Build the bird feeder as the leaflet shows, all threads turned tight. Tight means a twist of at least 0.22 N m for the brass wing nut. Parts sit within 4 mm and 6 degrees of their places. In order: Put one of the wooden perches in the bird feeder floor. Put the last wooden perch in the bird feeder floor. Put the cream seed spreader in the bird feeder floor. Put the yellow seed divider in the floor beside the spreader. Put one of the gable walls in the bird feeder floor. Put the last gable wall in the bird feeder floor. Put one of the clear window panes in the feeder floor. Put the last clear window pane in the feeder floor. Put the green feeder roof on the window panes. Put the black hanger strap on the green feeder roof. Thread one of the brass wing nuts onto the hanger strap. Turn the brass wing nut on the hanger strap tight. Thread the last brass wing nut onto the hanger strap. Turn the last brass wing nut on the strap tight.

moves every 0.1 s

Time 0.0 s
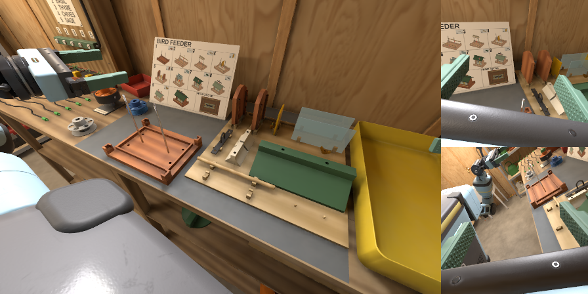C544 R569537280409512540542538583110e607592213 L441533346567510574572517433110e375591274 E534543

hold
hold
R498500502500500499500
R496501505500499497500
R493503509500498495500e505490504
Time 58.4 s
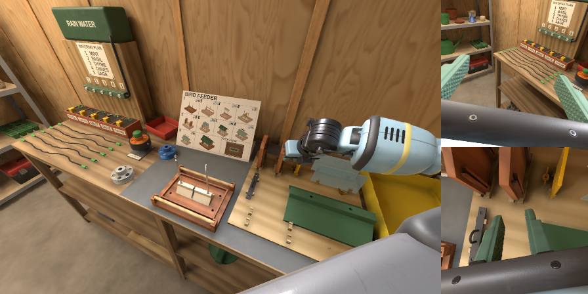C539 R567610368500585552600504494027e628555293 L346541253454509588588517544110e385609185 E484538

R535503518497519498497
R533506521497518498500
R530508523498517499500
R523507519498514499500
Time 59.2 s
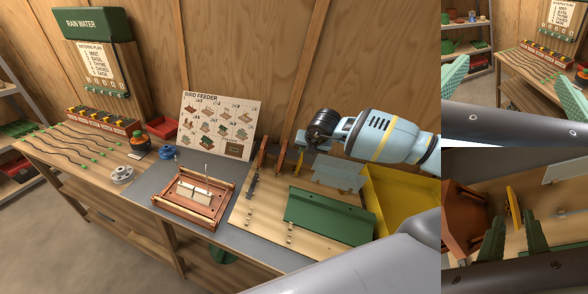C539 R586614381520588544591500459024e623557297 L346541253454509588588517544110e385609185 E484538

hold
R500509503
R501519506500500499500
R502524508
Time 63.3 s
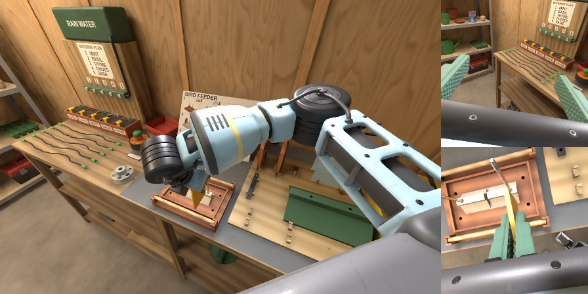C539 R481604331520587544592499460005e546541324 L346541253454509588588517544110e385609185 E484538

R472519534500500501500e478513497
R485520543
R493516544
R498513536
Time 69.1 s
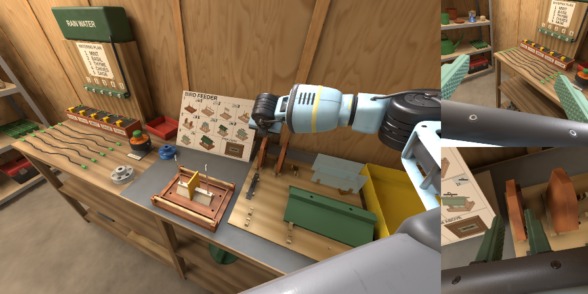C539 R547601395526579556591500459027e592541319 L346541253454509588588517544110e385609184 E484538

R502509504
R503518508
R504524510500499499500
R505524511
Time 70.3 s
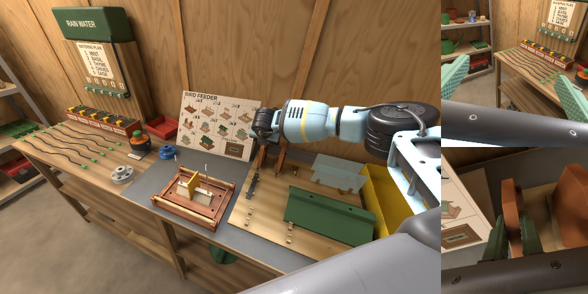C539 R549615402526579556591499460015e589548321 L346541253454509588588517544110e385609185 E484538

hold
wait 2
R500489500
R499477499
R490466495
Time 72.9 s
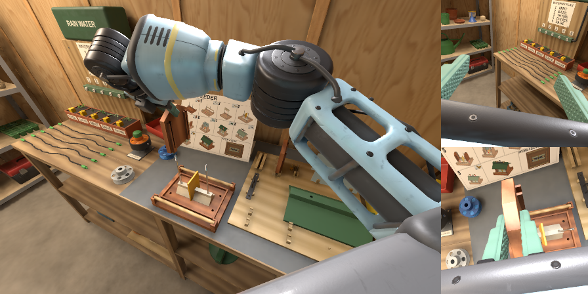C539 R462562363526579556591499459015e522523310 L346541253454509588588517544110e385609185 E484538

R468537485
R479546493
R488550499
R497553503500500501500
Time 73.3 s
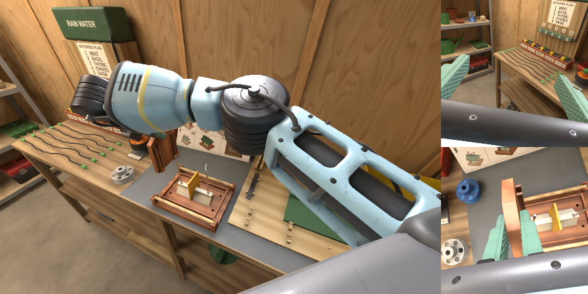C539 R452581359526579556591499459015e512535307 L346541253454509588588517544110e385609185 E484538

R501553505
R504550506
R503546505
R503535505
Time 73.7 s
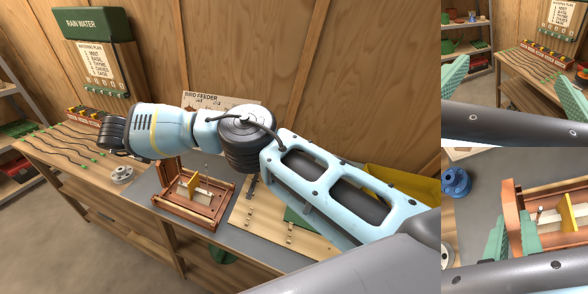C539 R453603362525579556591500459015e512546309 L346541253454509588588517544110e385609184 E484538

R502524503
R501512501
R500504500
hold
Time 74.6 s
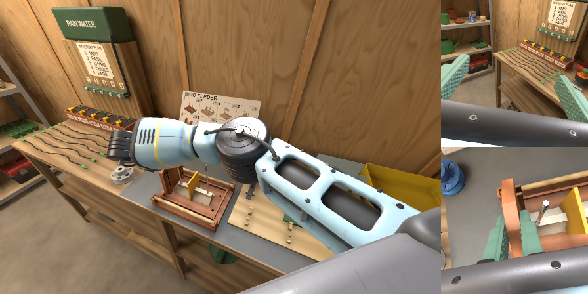C539 R453611362525579556591500459015e511551309 L346541253454509588588517544110e385609184 E484538

R499505500
R499505500
R500505500
R500505500
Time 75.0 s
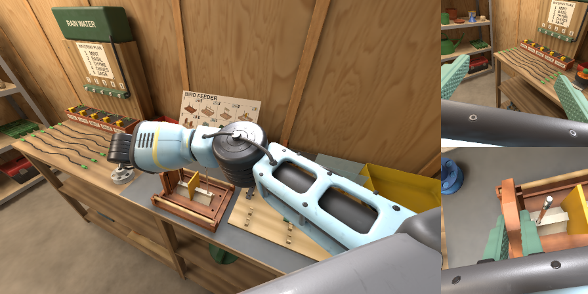C539 R453614362526579556591499459015e510553308 L346541253454509588588517544110e385609184 E484538

R500506500
R500506500
R500505500
R500505500
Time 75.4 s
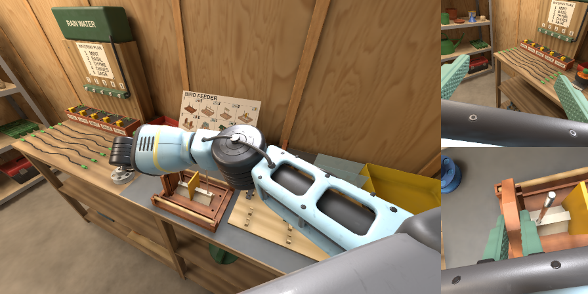C539 R453616363526579556591499459015e510554307 L346541253454509588588517544110e385609184 E484538

R500505500
R500500500
hold
hold
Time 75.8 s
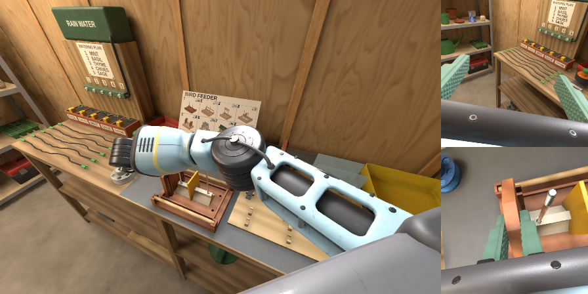C539 R453616363526579556591499459015e509555307 L346541253454510588588517544110e385609184 E484538

hold
hold
hold
hold
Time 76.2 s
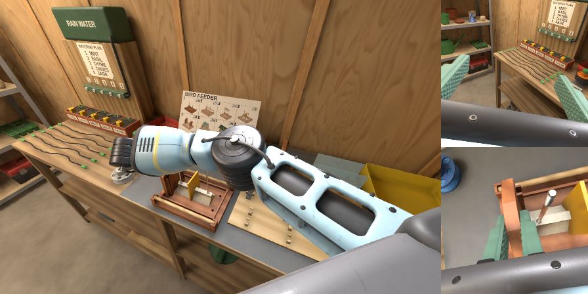C539 R453616363526579556591499459015e510555307 L346541253454509588588517544110e385609185 E484538

R500500500500500500511
hold
hold
hold
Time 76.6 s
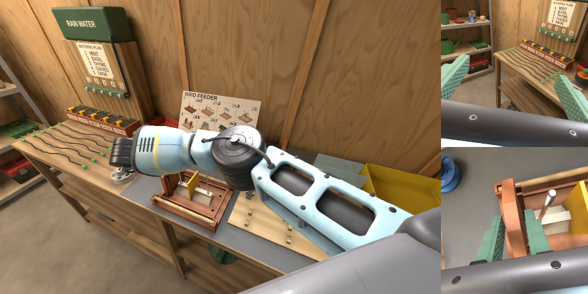C539 R453616363526579556591499459026e510555307 L346541253454509588588517544110e385609185 E484538

hold
hold
R498490496
R496479492
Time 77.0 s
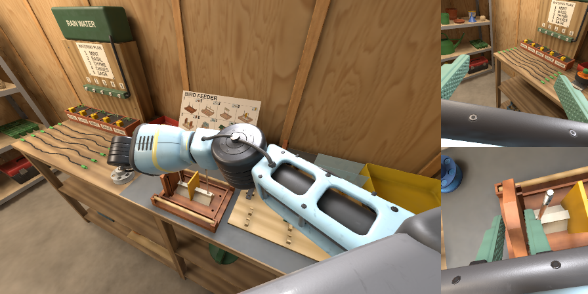C539 R452613361526579556591499459026e510554307 L346541253454509588588517544110e385609184 E484538

R495467490
R495460491498500500500
R499453498497500501500
R506453505495500502500
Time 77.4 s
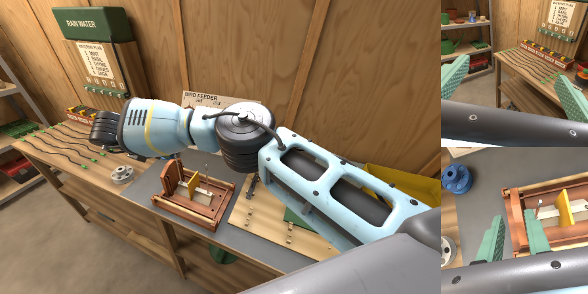C539 R451595359525580554591499460026e511544308 L346541253454509588588517544110e385609185 E484538

R522465511493500503500
R538480515492500504500
R547490517491500504500
R549495516491500504500
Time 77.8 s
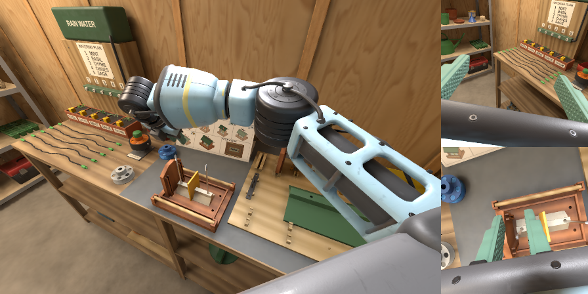C539 R468587366520588543592499460026e527536317 L346541253454509588588517544110e385609184 E484538

R549498514491500504500
R549499514491500504500
R549499515492500504500
R549501515492500503500
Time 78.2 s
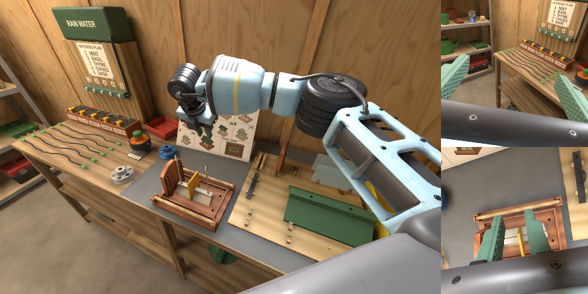C539 R489586372514594532592500460026e550536323 L346541253454509588588517544110e385609185 E484538

R549502515492500503500
R549503515493501503500
R549505515493501503500
R549506515493500503500
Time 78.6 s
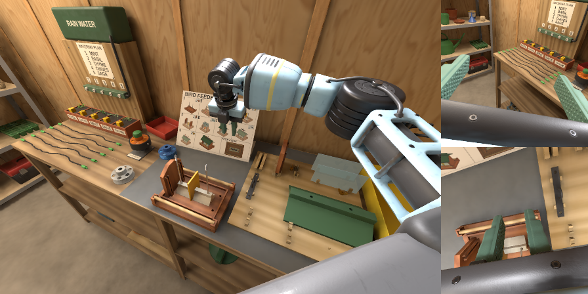C539 R511588379510597521591500460026e567538324 L346541253454509588588517544110e385609185 E484538

R550507515494500503500
R549508515495500502500
R549510515495500502500
R548511515495500502500
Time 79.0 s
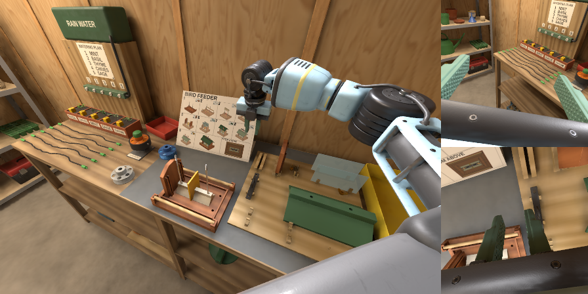C539 R532592385506599513592500460026e581541323 L346541253454509588588517544110e385609185 E484538

R548511515495500502500
R548511514496500502500
R549511514496500502500
R548510515495500502500
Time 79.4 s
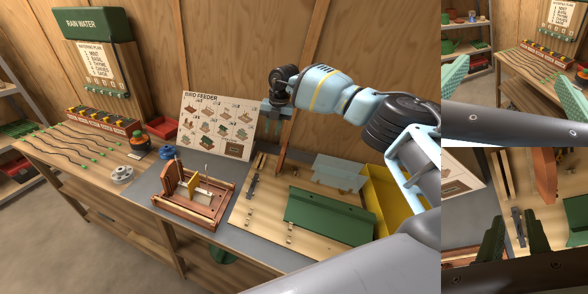C539 R553597392503600506592500460026e588545321 L346541253454509588588517544110e385609185 E484538

R546510514495500502500
R540510512496500501500
R532507510498500501500
R522504507499500501500
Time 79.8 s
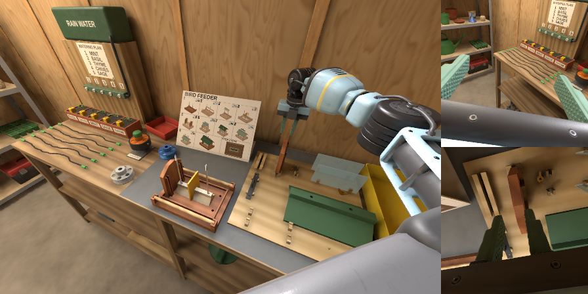C539 R570600397500600501592500460026e587547321 L346541253454509588588517544110e385609184 E484538

R511502503499500500500
hold
hold
hold
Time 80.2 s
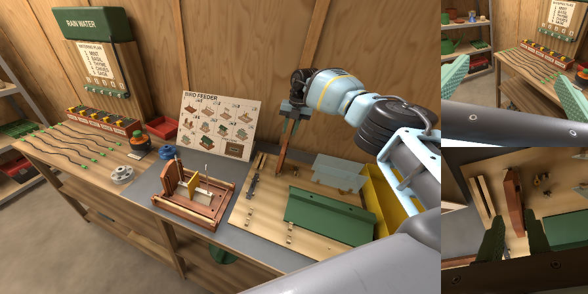C539 R571601397500600500592500460026e586547322 L346541253454509588588517544110e385609185 E484538

R500510500
R499521500500500499500
R499528501
R499527501500500499500
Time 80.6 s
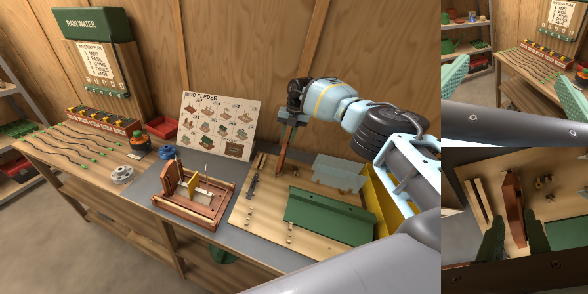C539 R571610397501600500592499460026e585551322 L346541253454509588588517544110e385609184 E484538

R500524500
R500519500
R500511500
hold
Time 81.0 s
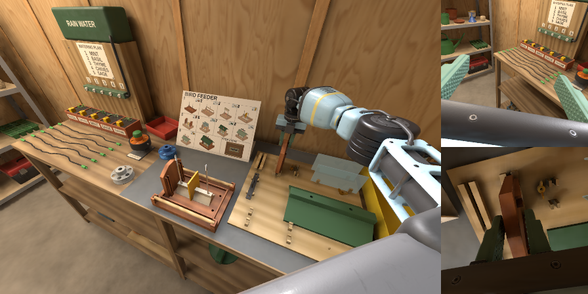C539 R571616397502600500592498460026e584555322 L346541253454509588588517544110e385609184 E484538

hold
R500500500500500500473
hold
hold
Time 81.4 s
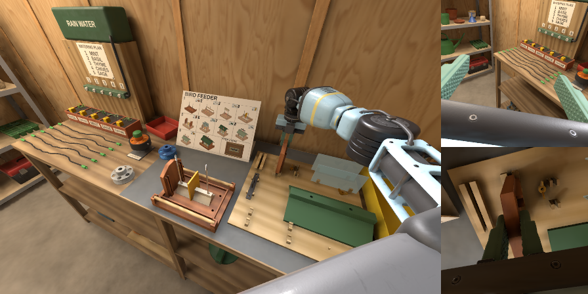C539 R571616397501600500592499460015e584555322 L346541253454509588588517544110e385609184 E484538

hold
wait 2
R500489500
R498477499
R490468492500495500500
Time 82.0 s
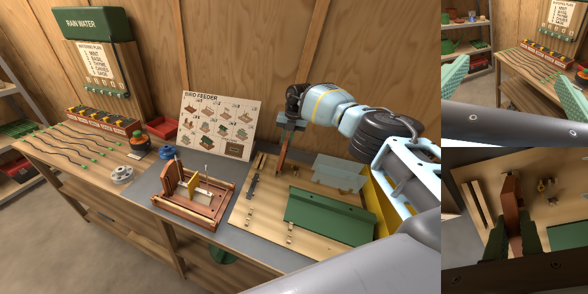C539 R570612397502600500592498460015e585552322 L346541253454509588588517544110e385609184 E484538

R479468485500489500500e515481495
R469470479500485500500e514482495
R464474476499483500500e510486496
R464479475499482500500e507490497
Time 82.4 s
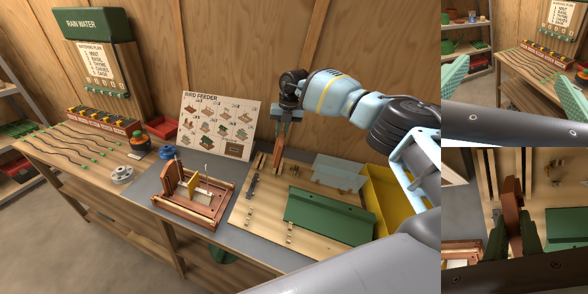C539 R558599389502600500598498480015e591545320 L346541253454509588588517544110e385609185 E484538

R466481477499481500500
R470483479500481501500
R473488481500481501500
R478493484499481500500
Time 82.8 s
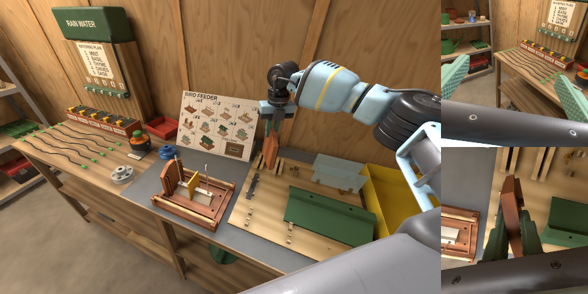C539 R545592379501600501600499508015e592542319 L346541253454509588588517544110e385609184 E484538

R481496487499481500500
R484499488500481500500
R486501489500482500500
R487502490500482500500
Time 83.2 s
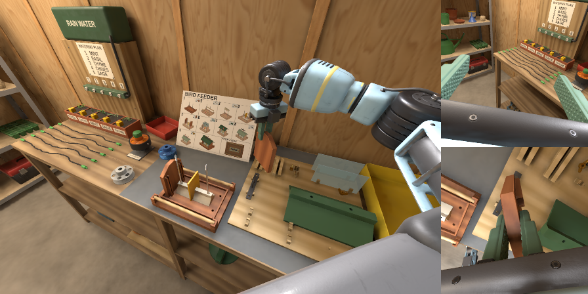C539 R538591374502600501593498536015e592542319 L346541253454509588588517544110e385609184 E484538

R487502490500481501500
R487501490499481500500
R487501489499482500500
R486502489500482500500
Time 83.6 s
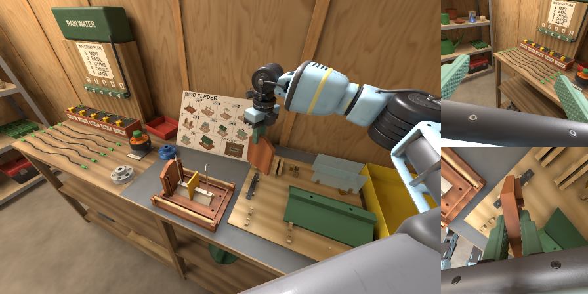C539 R532592369501600500579499561015e590543320 L346541253454509588588517544110e385609184 E484538

R487502490500481500500
R487502490500481500500
R487501489500481500500
R487501489500481500500
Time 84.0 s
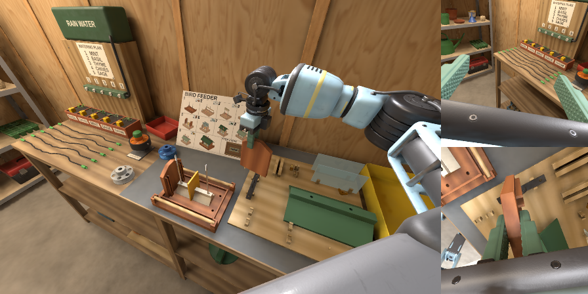C539 R526593365501600501559499581015e589543320 L346541253454509588588517544110e385609184 E484538

R487501489500482500500e496497501
R487502490499482500500
R487501490499481500500
R487502489500481500500
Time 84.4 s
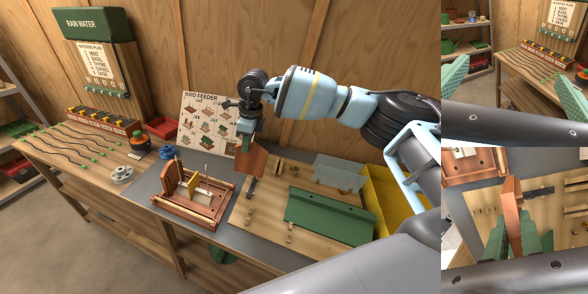C539 R521594360501600500533500594015e587543321 L346541253454509588588517544110e385609185 E484538

R487501489500482500500
R487501489500482500500
R487502490500481500500
R487502490500481500500
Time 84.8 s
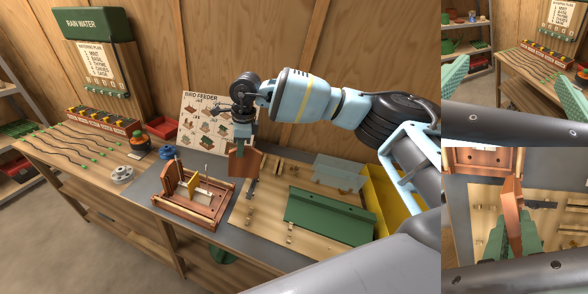C539 R515594356500600501505499600015e584543322 L346541253454509588588517544110e385609185 E484538

R487501489500482500500
R487501489500482500500
R487502489500481500500
R487502490500481500500
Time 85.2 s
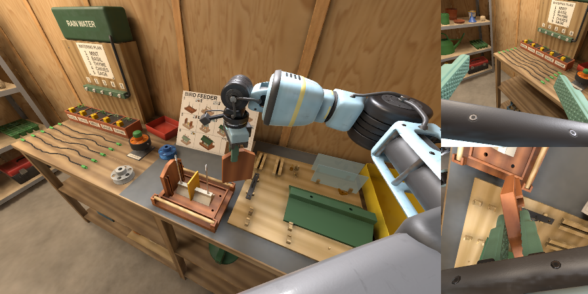C539 R510595351500600501481499598015e581544323 L346541253454509588588517544110e385609184 E484538

R487501490499481500500
R487502490499482500500
R487503489500482500500
R488506490500481500500
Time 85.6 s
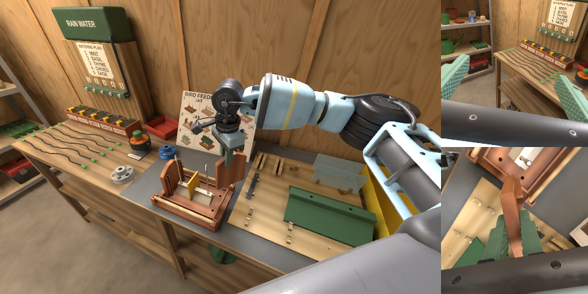C539 R504596346500600500451500587015e577545324 L346541253454509588588517544110e385609184 E484538

R489508491500481500500
R489511492500482500500e493502501
R490513492500482500500
R492516493500481500500
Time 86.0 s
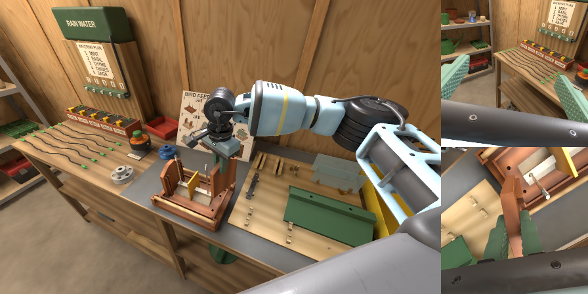C539 R499601343500600500428500570015e574546324 L346541253454509588588517544110e385609185 E484538

R493520493500481500500
R493519494500483500500
R493517495500484500500
R495513496500488500500
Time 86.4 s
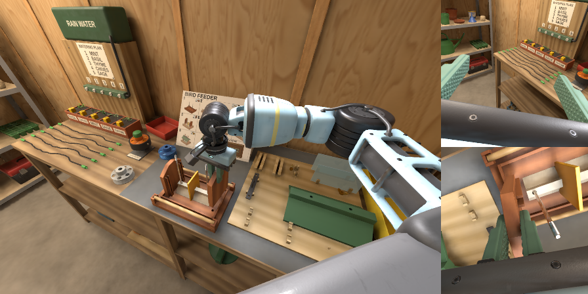C539 R496608340500600500414500551015e571551325 L346541253454509588588517544110e385609185 E484538

R497509497500492500500
R498504498500495500500
hold
hold
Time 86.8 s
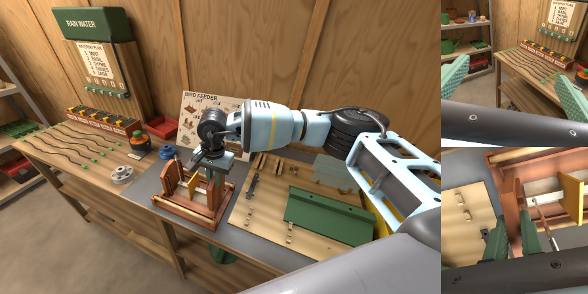C539 R495612339500600499408500540015e570552325 L346541253454509588588517544110e385609185 E484538

hold
R500501501
R500504500
R499506500
R499505500
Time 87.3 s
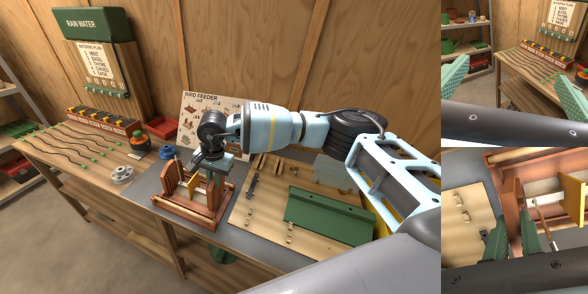C539 R495613339500600499409500540015e570553325 L346541253454509588588517544110e385609185 E484538

R499505500
R499505499
R500505500
R500505500
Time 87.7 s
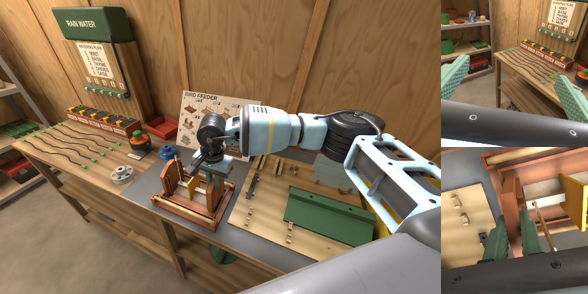C539 R494616339500600499409500540015e570554325 L346541253454509588588517544110e385609185 E484538

R500506500
R500506500
R500505500
R500505500
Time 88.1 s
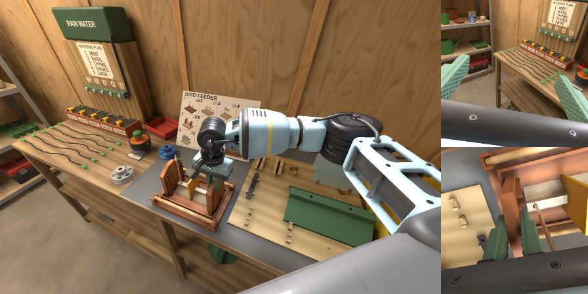C539 R494618339500600499409500541015e570555325 L346541253454509588588517544110e385609185 E484538

R500505500
R500500500
hold
hold
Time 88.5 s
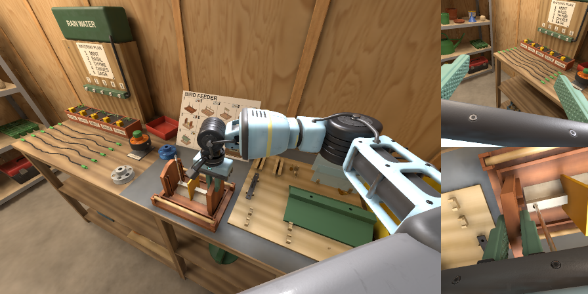C539 R494618339500600499409500540015e570556325 L346541253454510588588517544110e385609185 E484538

hold
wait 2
R500500500500500500511
hold
hold
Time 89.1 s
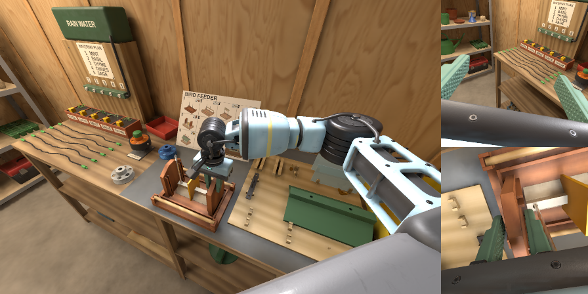C539 R494618339500600499409500540026e570556325 L346541253454509588588517544110e385609185 E484538

hold
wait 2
R500489500
R502478500
R510471501500504501500
